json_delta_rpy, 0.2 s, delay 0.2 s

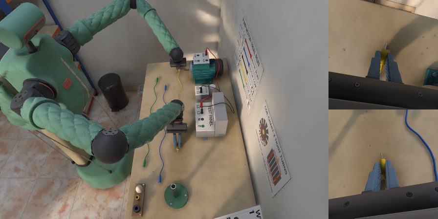R 742 -280 821, -2 -71 -71, -100 2 0, 11. L 750 350 823, 1 43 -90, 100 -2 0, 12. Base. Camera 830 -833 1842, -13 61 -78, 99 5 -13

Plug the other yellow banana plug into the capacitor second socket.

{"right": {"position": {"x": -0.5, "y": 4.4, "z": 36.8}, "rotation": {"roll": 2.2, "pitch": -1.9, "yaw": -1.8}, "grip": 0.00}, "left": {"position": {"x": 4.2, "y": -0.7, "z": 47.2}, "rotation": {"roll": -3.0, "pitch": -1.4, "yaw": 1.7}, "grip": 0.00}}
